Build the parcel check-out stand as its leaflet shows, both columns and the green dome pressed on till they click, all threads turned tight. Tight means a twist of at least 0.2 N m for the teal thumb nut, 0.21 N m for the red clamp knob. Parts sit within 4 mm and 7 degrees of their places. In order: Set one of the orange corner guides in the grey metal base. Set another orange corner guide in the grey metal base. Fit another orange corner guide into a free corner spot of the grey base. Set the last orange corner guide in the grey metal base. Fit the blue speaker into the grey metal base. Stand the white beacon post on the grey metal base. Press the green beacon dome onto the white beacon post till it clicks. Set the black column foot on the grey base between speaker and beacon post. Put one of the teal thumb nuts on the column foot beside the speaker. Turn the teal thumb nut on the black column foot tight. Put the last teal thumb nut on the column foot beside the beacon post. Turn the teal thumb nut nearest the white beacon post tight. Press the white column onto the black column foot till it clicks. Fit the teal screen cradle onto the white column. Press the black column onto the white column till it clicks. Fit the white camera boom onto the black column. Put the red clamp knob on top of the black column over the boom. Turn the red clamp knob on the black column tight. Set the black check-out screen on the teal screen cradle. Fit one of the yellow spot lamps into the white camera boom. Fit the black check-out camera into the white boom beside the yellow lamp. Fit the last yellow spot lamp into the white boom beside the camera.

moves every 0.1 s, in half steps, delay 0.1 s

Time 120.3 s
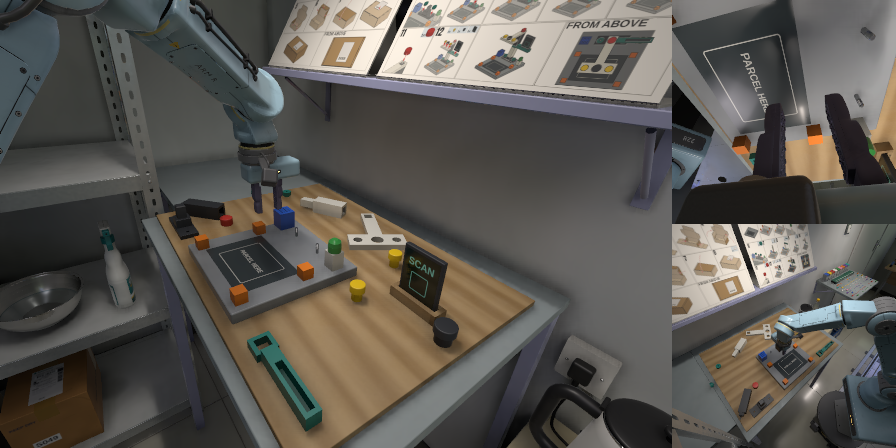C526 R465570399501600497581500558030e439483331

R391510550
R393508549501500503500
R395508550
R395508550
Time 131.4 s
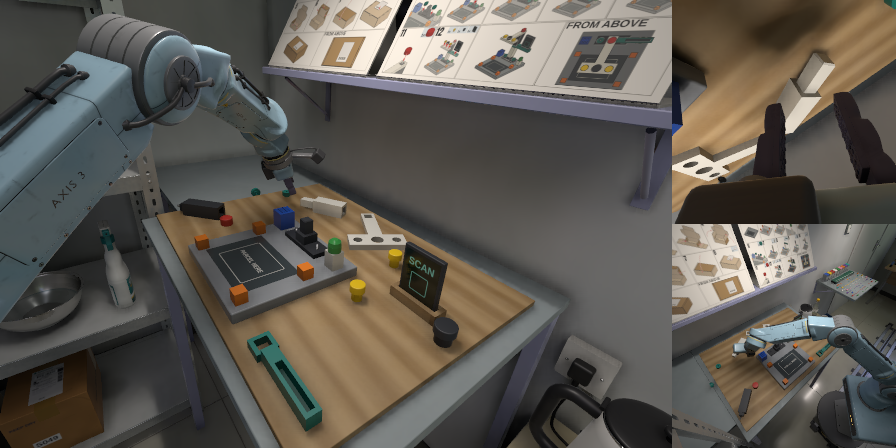C526 R477580450526588540470468590036e448507352

R480524594505442451500
R481524595504446449500
R483520585501454452500
R485516571501462458500
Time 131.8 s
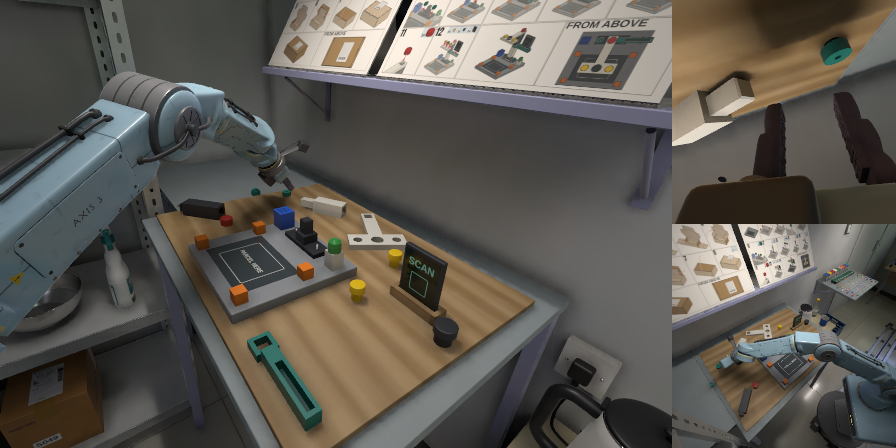C526 R473585470536575555428485568036e442521363

R490510549502474469500
R494508532500484481500
R498502514501494492500
R501502504501498496500
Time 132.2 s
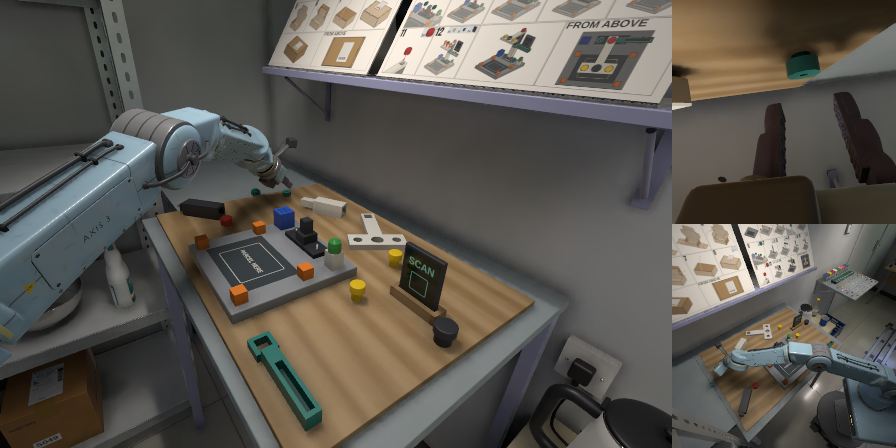C526 R471587479540568561416500554036e438533369

hold
hold
R504514506500494500500
R506528513500488500500
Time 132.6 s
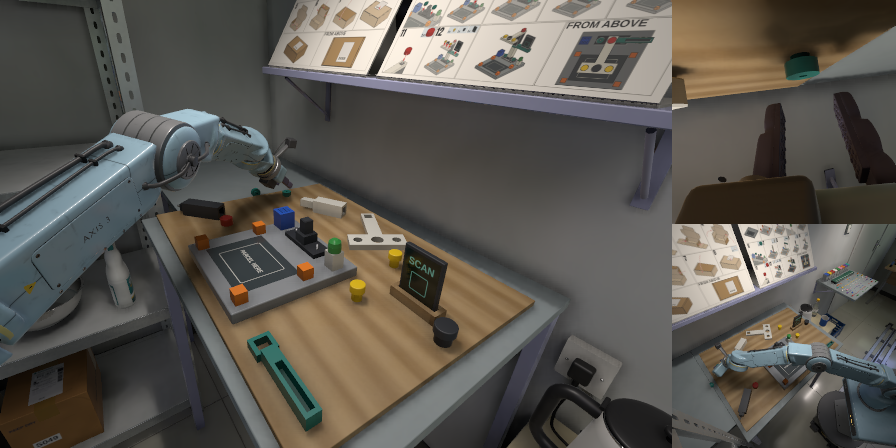C526 R471587480540567562415501553036e438534369

R508536513499488502500
R502526513501488503500
R499516508500492500500
R500512506500494500500
